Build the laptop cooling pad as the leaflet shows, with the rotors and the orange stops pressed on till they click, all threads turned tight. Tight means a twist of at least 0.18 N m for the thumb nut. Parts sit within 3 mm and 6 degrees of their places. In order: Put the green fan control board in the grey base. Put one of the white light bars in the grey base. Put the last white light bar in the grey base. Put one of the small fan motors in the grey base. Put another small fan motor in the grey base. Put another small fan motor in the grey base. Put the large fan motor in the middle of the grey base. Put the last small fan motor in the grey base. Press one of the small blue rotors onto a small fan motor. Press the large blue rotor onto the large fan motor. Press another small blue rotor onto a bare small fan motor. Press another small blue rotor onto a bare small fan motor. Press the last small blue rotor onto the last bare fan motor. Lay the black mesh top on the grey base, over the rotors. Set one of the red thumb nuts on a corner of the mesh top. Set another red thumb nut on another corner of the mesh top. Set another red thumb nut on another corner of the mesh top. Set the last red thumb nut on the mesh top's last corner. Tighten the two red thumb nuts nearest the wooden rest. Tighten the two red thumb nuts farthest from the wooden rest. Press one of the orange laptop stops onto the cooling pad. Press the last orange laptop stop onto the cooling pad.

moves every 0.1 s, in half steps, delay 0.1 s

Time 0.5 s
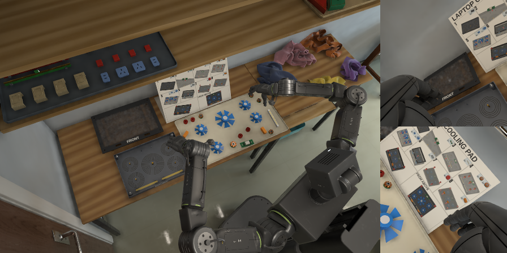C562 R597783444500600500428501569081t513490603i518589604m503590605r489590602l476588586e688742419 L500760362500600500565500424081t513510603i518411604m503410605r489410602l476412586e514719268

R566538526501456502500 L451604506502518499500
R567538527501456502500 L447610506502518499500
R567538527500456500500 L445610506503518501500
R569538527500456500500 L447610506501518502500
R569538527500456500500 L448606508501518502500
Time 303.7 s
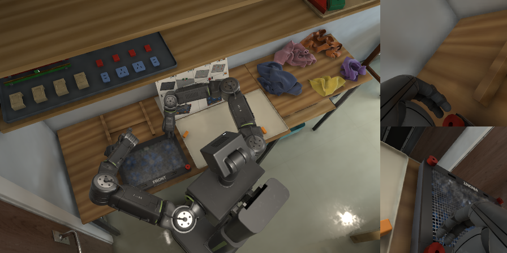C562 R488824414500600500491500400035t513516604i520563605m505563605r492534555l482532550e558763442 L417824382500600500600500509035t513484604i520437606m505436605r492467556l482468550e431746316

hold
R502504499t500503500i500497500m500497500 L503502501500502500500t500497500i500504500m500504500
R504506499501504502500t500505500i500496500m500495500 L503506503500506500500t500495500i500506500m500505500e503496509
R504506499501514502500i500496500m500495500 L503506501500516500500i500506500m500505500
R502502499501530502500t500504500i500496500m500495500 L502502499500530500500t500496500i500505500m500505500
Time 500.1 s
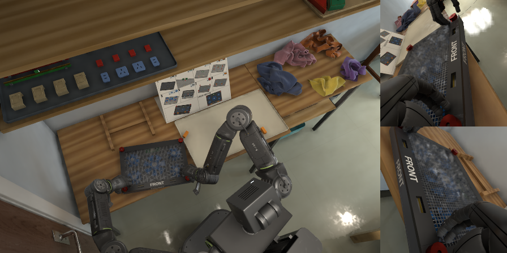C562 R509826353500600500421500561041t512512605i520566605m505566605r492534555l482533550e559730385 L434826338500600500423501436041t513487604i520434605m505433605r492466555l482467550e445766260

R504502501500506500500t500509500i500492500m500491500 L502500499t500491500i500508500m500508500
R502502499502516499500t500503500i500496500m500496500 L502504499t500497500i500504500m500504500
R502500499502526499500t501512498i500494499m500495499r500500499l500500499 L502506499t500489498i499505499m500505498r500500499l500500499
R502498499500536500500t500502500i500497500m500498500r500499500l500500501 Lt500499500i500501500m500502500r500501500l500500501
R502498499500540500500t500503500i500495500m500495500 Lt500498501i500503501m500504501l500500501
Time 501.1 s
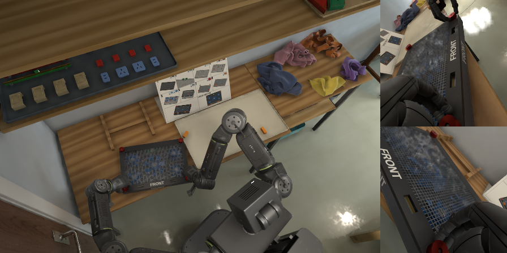C562 R510826352500600500439500580017t513525604i519555605m505555605r492534554l482533549e553733383 L434826338500600500423500436022t513479604i520443605m505445605r492466556l482467550e445767260

Rt503527488i499487495r500500498 Lt504469486i498513496m499516493r500500498l501500498
Rt502524490i499489496m500488495r500500498l500500498 Lt502478491i498508497m500513494r500500498l501499498
Rt502525489i499488496r500500498l500500498 Lt502480493i498507498m500511496r500500498
R501498502500502500500t504535482i497483494m500482492r500500498 Lt502484494i499505498m501508497r500500498l500500498
R499498503500506500500t504536480i497482493m500482491r500500498l500500498 Lt501487496i499504499m500507498r500500498l500500498
R499498503500514500500t505538479i497480492m500480490r500501498e491498493 Lt501490497i499503499m500505498r500500498
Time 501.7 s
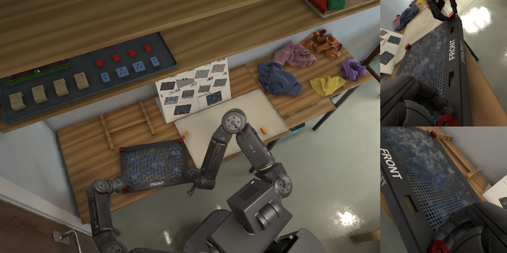C562 R510826352500600500440500580016t513525604i520554605m505555605r492533550l482533546e553733382 L434826338499600500423499437017t513475604i520446604m505444605r492466551l483466547e445767260

R499498503500522500500m499481491l500501498 Lm500508497r500500498l500500498
R501498502500530500500 Lt501487496i499505499m500509497r499499498
R500498500500534500500e478498478 Lt502481493i499508498m500512495l500499498
R497500499501526502500t505537479m501483491r500501499l500501499 Lt502477491i499509497m500513495
Rt504536481i497482493m500484492 Lt502476491i499509497r500499499
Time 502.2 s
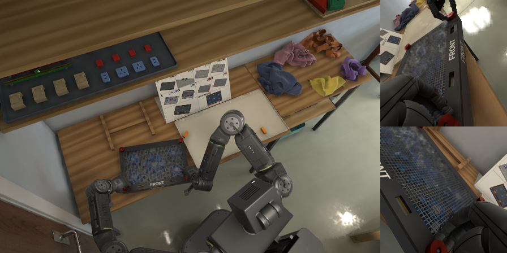C562 R510826353501600500453500588016t513525604i520554605m504554605r492534548l482534543e551733380 L434826338499600500423499437018t513476604i520446604m505445604r492466548l482466544e445767260

Rt505534482i497483493 Lt502477492
Rt506533484i497484494r499501499 Lt502479492r500499499l500499500
Rm501484493 Lt501480493i498507498m499510496r500499499
Rt507532485 Lt501483495i499506499m499509497
R498500501498504501500i498484494m501485493e495498493 Lt501486496i499505499m499508498
R498500501498512501500e491492486 Lt501487496i499504499m500507498
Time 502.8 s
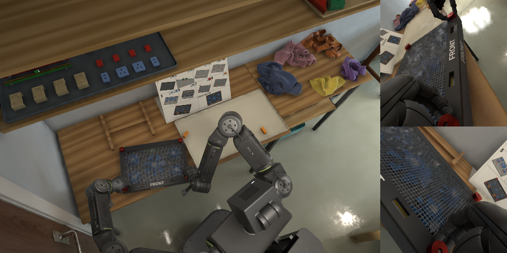C562 R510826353500600501459499591016t510525604i520554605m503554605r491536547l482535543e549733379 L434826338499600500423499437017t513475604i520446605m505445605r492464547l482465543e445767260

R497500499498518501500e486488479 Lt501489497i499503499m500506498
R497500499500522500500t507531485i497486494 Lt501490497i499502499
R497500499500520500500t508530487i496487495e487492481
Rt509529487m501486493 Lt501487496i499505499m499509497
Ri497487495 Lt501482494i499507498m499511496
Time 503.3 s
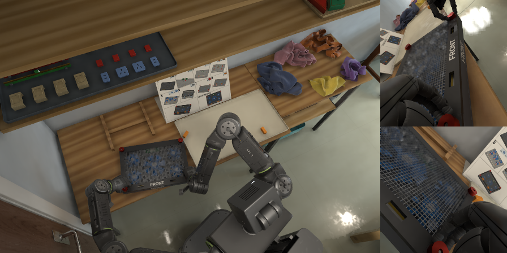C562 R509826353500600501470500595016t508525604i521552605m503555605r491536547l482535542e547731375 L434826338499600500423499437018t513475604i520445605m505444605r492464547l482465543e445767260

Lt502480493i499508498m499512495
Rt511531486i497486494m501484493 Lm500512495
hold
Lt502481494i499507498m500511496
R498500501498504501500t512532484i497484494 Lt501482494i499506498
R498498501498508501500 Lt501484495m500510496
R498498501498512501500t513533483m500483492e496496495 Lt501485496i499505499m500508497
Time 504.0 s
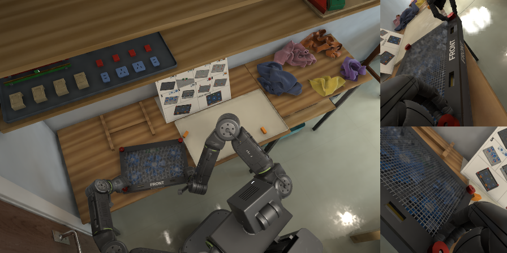C562 R509826352501600500472500596016t508525604i520553605m504555605r491536547l482535542e546730374 L434826338499600500423499437017t513475604i520446605m505445605r492464547l482465543e445767260

R498500501500512500500e491492486 Lt501486496i499504499m500509497
R500500500500510500500t513533484 Lt501487496
Rt514533484i498485494 Lt501488497i500504499m500507498
Lt500489497i500503499
Rt514532484i497486494m500484492 Lm500508497
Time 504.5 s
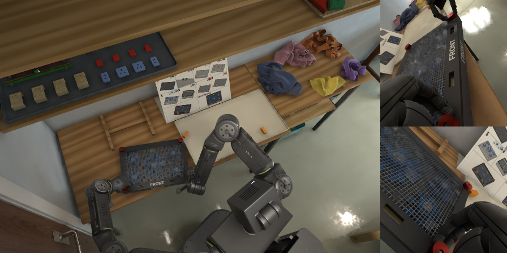C562 R509826353501600500478500598016t508525604i520552605m505555605r491536547l482535542e545729373 L434826338499600500423499437018t513475604i520446605m505444605r492464547l482465543e445766260

Rt514531485m500484493 Lt500489497m500507497
Rt514530486 Lm500508497
Rt515530486i497486495m499485493 Lt500487496i499504499m499509497
Lt501486496i499505499
Lt501485496
Lm500510496
hold
Lt501487496i499504499m500508497
R498500501500504500500 Lt500489497i499503499m500507498
R499500503500506500500 Lt500491497m500506498
R499500503500510500500 Li500502500
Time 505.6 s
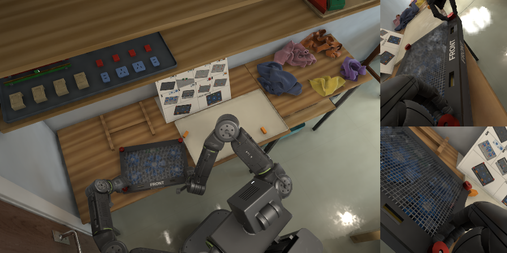C562 R509826353501600500479500598016t511525604i520552605m505555605r491536547l482535542e545729373 L434826338499600500423499437018t513475604i520446605m505444605r492464547l482465543e445766260

R499500503501512502500t514530486 Lm500507497
R500500500501512502500 Lt501486496i499504499m500509496
Lt501485496i499505499m500510496
hold
Lt501484495
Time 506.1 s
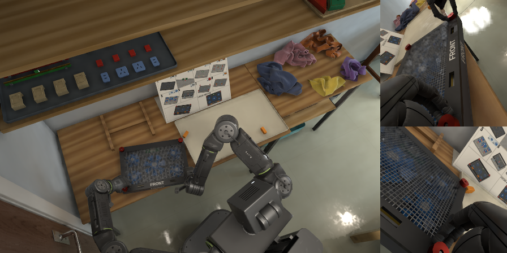C562 R509826353500600500484500599017t511524604i520552605m505555605r491536547l482535542e544730372 L434826338500600500423500437018t513476604i520446605m505445605r492464547l482465543e445767260

Lt501485496
Lt501487497i499504499m500507498
Lt501488497i500503499
Lt501490497i500502499m500506498
Lt500493498i500501500m499505498
Lt500494498
Lt500492498i499502500m500507498
Lt501488497i499503499m500509497
R501500502500500500500t512523491i498490496m499488495 Lt501486496i499504499m500510496
R501500502500488500500t505508498i499497499m500496499 L502502499m500509496
R503500501500474500500t500499500i500501500m500501500 Lt501487496
R503500501500464500500t500499500i500502500 L503500501
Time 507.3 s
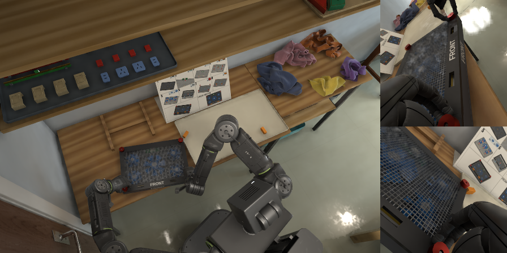C562 R509826353500600501481500598018t511523604i521552605m505555605r491536547l482535542e544730372 L434826338499600500423499437018t513476604i520446605m506445605r492464547l482465543e445766260

R504500501498460501500e518486510 L503498501
R506500500500458500500
R507498502500460500500t502502500i499501500m500498500r500498508l501498507e525498523 L502496499
R505498502500470500500t502507499i499499500e524510532 Lt500491498i500501500m499506498
R506498504500482500500t502514497i499495499m500495498r500499504l500499504 L504494499500498500500
